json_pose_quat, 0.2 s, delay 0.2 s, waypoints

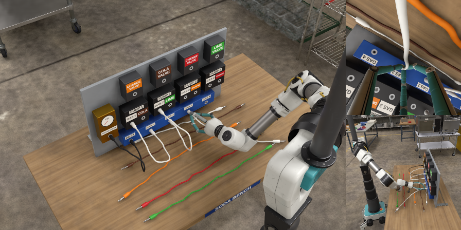R 642 -297 68, 92 -21 -34, 22 98 0, 5, tips 0 -9 199, 6 6 200, -8 6 199. Base. Camera -215 737 1492, 47 -50 -73, -73 -68 -1
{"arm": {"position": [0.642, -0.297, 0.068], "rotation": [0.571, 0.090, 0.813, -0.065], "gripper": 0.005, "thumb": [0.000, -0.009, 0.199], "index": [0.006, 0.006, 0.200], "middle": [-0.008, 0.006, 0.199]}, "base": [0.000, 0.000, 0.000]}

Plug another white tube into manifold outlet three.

{"arm": {"position": [0.628, -0.295, 0.072], "rotation": [0.572, 0.089, 0.813, -0.063], "gripper": 0.042, "thumb": [0.000, -0.026, 0.199], "index": [0.024, 0.014, 0.199], "middle": [-0.024, 0.014, 0.199]}}
